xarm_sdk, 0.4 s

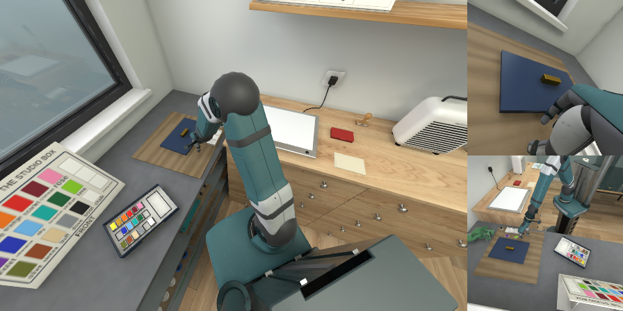R 585 132 39, 0 9 -100, 100 9 1, 18, tips 15 23 124, 15 70 126, 6 44 74. Base. Camera 8 146 710, 54 -22 -81, -37 -93 0
arm.set_servo_cartesian([585.0, 131.6, 38.6, 179.7, -5.2, 95.1])
arm.set_gripper_position(163)
arm.move_thumb(14.8, 23.3, 124.4)
arm.move_index(15.0, 70.0, 125.6)
arm.move_middle(6.3, 43.5, 74.1)
base.move(0.0, 0.0, 0.0)

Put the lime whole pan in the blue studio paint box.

arm.set_servo_cartesian([627.9, 84.0, 51.9, 179.7, -5.2, 89.5])
arm.set_gripper_position(228)
arm.move_thumb(14.9, 18.3, 124.3)
arm.move_index(14.7, 74.8, 125.6)
arm.move_middle(6.3, 43.6, 74.0)
